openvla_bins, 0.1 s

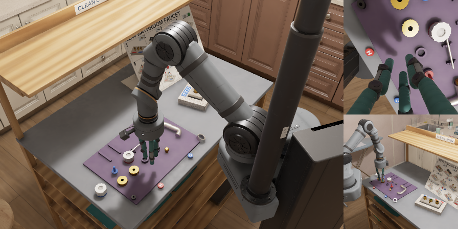R -74 150 1262, 0 72 70, -94 -23 24, 28. Base. Camera 1072, 0 -72 -70

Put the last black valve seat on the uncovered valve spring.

119 145 116 128 128 128 56 128 128 128
